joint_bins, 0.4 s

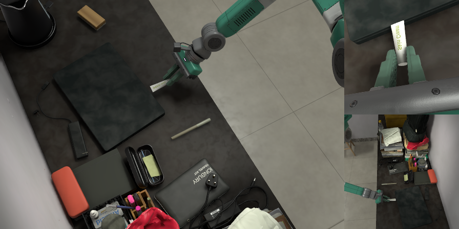R joints -3 84 -132 100 103 -4 149, 229 451 797, -29 67 -68, 92 39 0, 16. Torso joints 165. Base. Camera -486 469 2050, 42 -2 -91, -5 -100 -1

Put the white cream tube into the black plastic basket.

79 168 120 128 150 141 161 31 128 128 128 128
